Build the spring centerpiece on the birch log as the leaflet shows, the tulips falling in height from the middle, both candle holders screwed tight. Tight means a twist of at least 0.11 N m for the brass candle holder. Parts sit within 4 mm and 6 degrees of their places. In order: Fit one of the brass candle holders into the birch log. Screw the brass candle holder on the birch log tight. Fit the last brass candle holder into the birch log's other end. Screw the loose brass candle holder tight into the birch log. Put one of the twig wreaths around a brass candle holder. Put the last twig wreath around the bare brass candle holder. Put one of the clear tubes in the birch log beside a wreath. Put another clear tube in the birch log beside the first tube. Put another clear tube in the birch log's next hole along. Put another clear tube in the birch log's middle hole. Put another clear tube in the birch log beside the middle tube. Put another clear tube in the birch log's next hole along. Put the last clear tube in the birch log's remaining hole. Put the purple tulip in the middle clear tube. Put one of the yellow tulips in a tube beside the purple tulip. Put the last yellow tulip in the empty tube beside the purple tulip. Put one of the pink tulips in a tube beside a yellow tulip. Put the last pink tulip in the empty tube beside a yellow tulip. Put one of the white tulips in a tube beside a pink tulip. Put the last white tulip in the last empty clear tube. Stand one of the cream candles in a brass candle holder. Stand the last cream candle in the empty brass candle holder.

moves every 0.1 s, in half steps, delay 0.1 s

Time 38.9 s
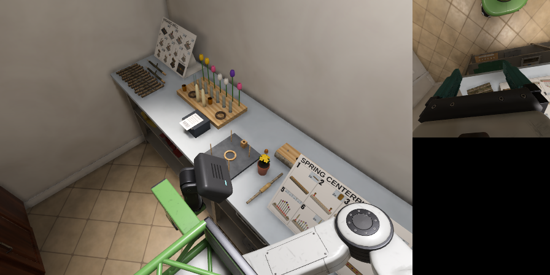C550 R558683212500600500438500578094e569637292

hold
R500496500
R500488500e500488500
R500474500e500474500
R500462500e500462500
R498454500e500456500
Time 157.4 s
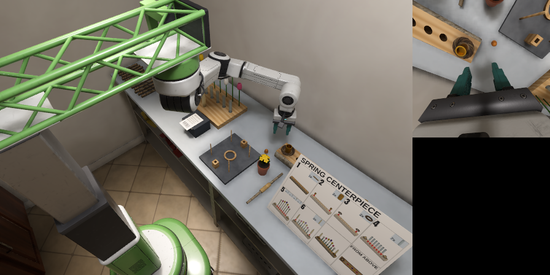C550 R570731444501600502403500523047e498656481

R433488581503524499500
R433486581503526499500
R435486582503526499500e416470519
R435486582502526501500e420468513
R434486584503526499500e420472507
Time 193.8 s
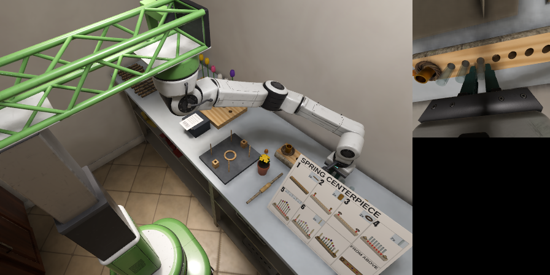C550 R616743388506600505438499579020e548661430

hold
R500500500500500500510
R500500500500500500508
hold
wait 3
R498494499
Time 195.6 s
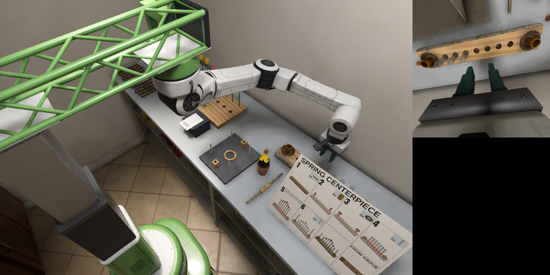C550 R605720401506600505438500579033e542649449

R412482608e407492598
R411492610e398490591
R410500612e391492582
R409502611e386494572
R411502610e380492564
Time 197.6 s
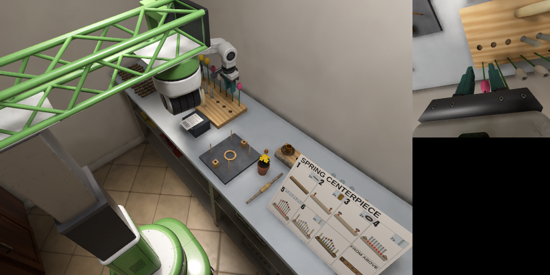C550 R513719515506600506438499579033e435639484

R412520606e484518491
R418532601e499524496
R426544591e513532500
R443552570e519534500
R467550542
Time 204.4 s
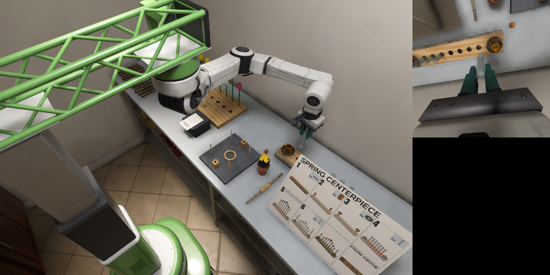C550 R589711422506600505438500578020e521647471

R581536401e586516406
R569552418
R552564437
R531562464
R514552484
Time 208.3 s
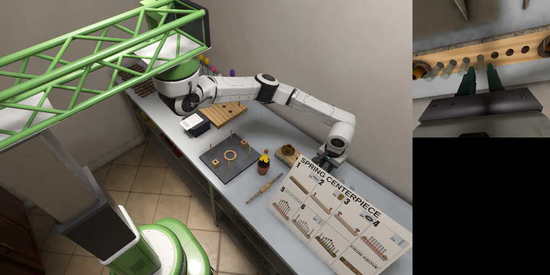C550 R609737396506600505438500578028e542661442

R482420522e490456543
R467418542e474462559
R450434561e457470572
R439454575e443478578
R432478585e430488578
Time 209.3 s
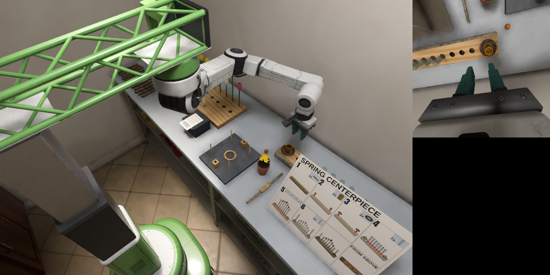C550 R584718427507600505438500579033e515650475

R429526586
R429526586e405504534
R431526587e408498529
R432526585e411500521
R440522573e419500515
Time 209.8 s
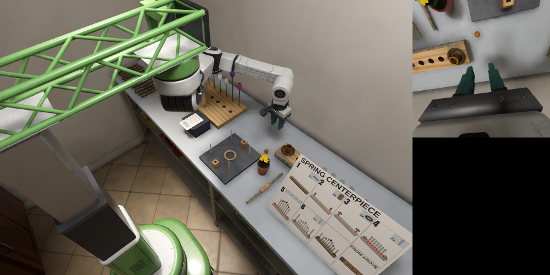C550 R565725450507600505438500579033e490651485

R454516556
R471512537
R485506520
hold
R497500501
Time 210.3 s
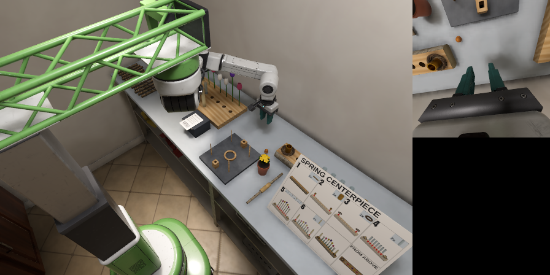C550 R555729464506600505438500579033e475652487

hold
R500498500
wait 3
B500503500
B500512500
B500523500
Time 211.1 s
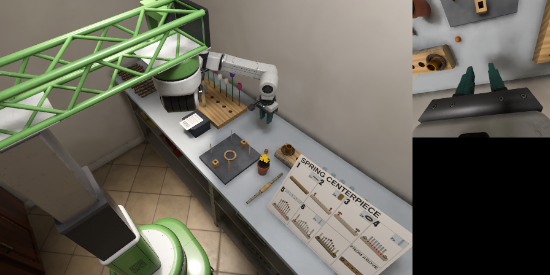C550 R555729464506600505438500579033e474652488

B500533500
B500540500
B500544500
B500544500
B499541500
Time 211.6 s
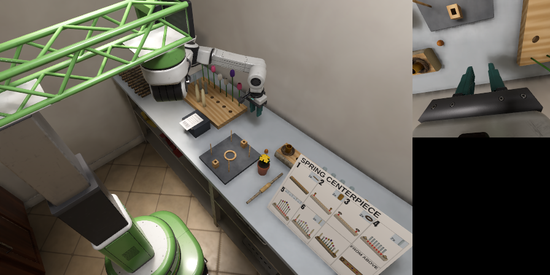C550 R542729479506600505438500578033e463652503

B499534500
B500524500
B500513500
hold
hold
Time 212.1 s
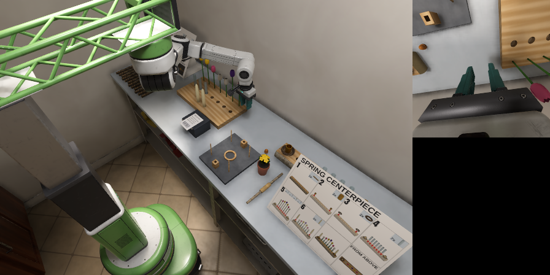C550 R533729492506600505438500579033e453652515

R500500500
hold
hold
R491498510
R479496525
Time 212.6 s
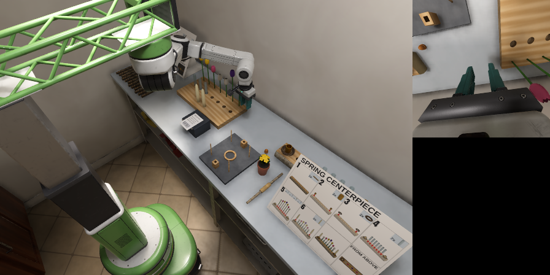C550 R532729492506600505438500579033e452652515

R461492548
R446490567
R436488578e425478503
R433488583e422476500
R429488588e423476496
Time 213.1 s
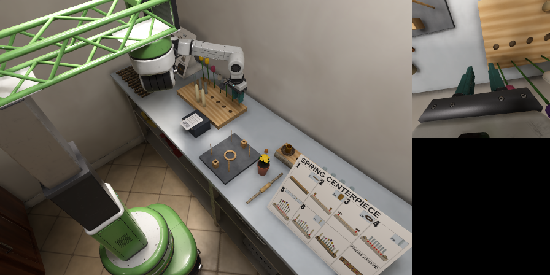C550 R521727505506600505438500579033e439649516

R429490588e427478493
R429488586
R429490586
R431492587
R431496587e454490487
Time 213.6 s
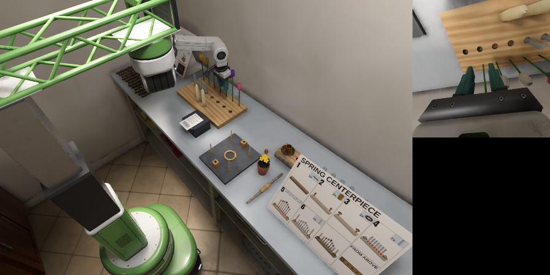C550 R503724529506600505438500579033e420644514

R429502586503500499500e460494487
R429508586e468502487
R433522583e478514489
R441534575e494520494
R458542551
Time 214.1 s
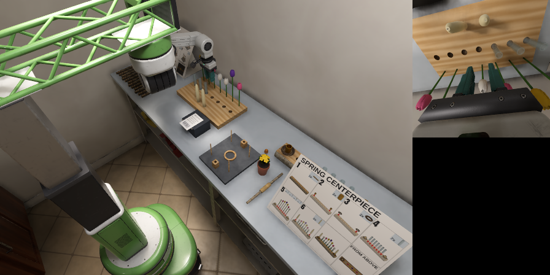C550 R484726552507600505438500579033e411644510

R479542527
R491530510
R497514503
R500504500
hold
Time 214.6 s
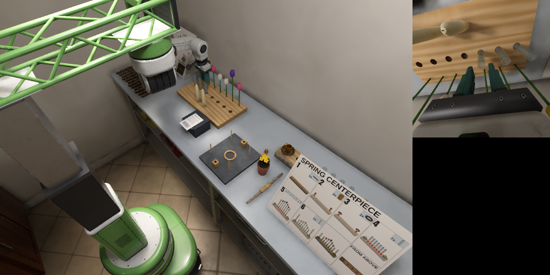C550 R478735559507600505438500579033e411650509

hold
hold
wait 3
R499498502
hold
hold
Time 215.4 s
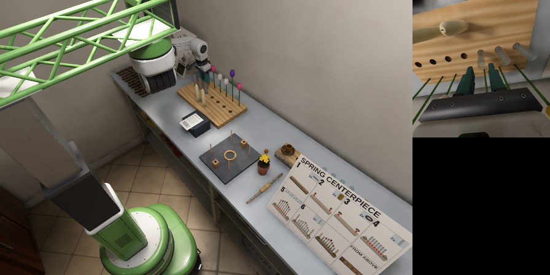C550 R478735559507600506438500579033e411650509

hold
R498508499
R496520501
R497534501
R500542500
R501534498
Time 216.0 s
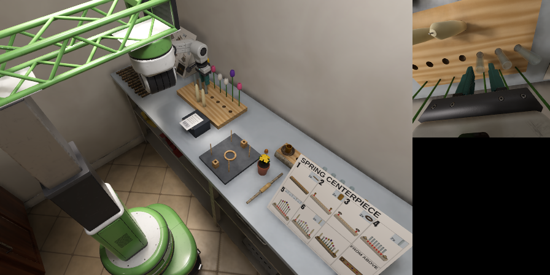C550 R477740560507600506438500579033e412652509

R501518498
hold
hold
R500498500500500500482
hold
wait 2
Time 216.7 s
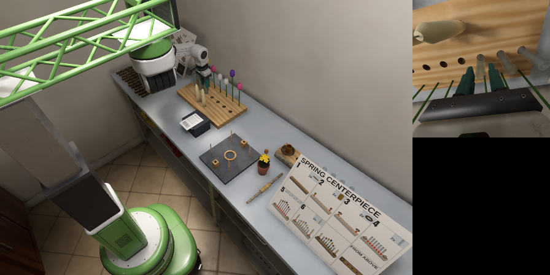C550 R478744559507600506438500579033e413655508

hold
hold
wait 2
R498500499500500500493
hold
R500500500500500500504
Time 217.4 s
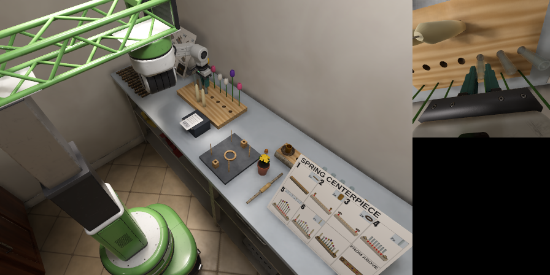C550 R477744560507600506438500579020e413655508

hold
hold
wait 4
R500492500
R500484500e498482506
R500470500e496476507
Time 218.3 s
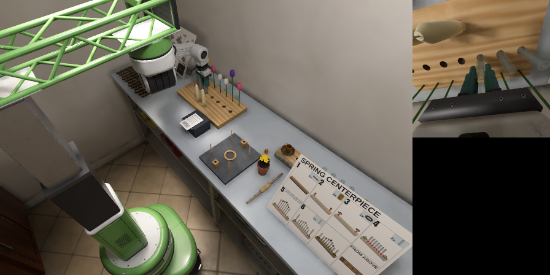C550 R478743560507600505438500579020e413655508

R501460498
R504444493
R514430482
R533422458
R552426433e501452511
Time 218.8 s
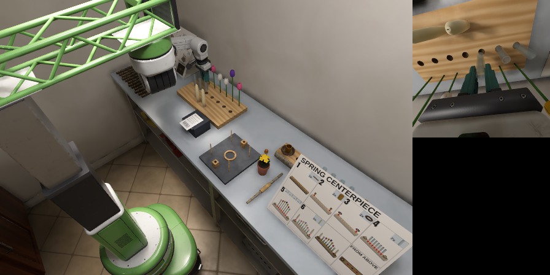C550 R479731558507600506438500579020e410647509

R569438413e518456516
R579454400497500501500e527490513
R586470394e541520511
R588480392e552516515
R588486392e563506519
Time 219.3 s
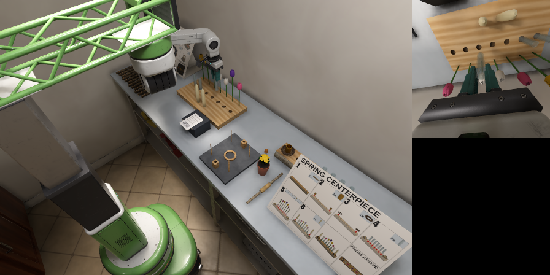C550 R497716535507600505438500578020e415642512

R586492392e576506519
R587494390e587510516
R586494392e597510513
R588494392e605510507
R586494392e609514500
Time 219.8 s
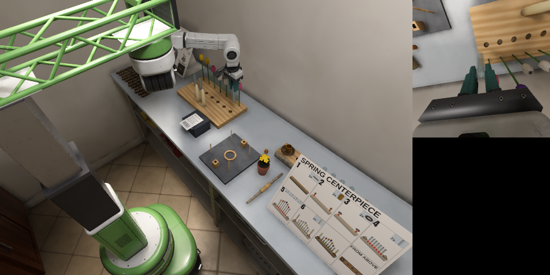C550 R518714509506600505438500578020e436644517

R589496390e618512493
R587496390e623510484
R586494392e625510474
R586494392e623510465
R586494392e624504455
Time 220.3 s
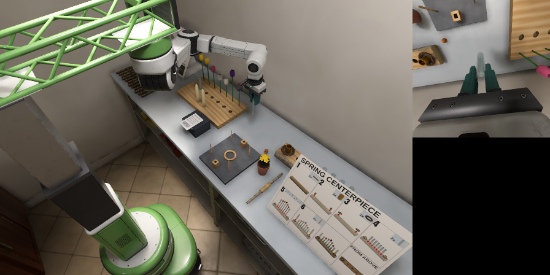C550 R541713480506600505438500578020e468647514

R586494392e622506443
R588494392e616504435
R586496392e610502427
R586496392e605498419
R586498392e599496411
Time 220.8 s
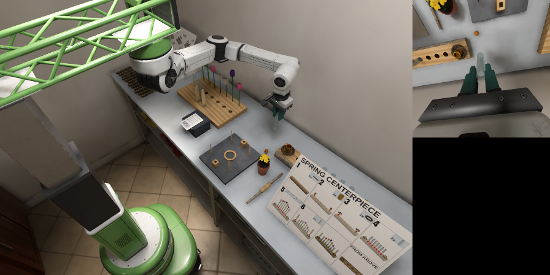C550 R567711448506600505438500578020e500648498

R588502392e591498402
R588508394e584500393
R586520394e574504385
R582534399e563508380
R571552414e546516387
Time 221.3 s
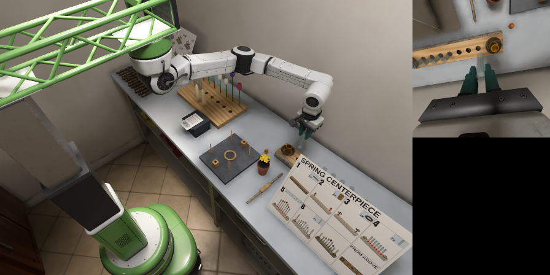C550 R590714419506600505438499578020e525648470

R555564434
R533564463
R518554485
R507534498
R502516501
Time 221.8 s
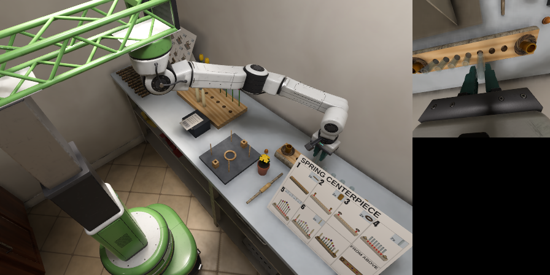C550 R602729404506600505438500578020e532653447

R500504500
hold
hold
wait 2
R501506503
R501512503
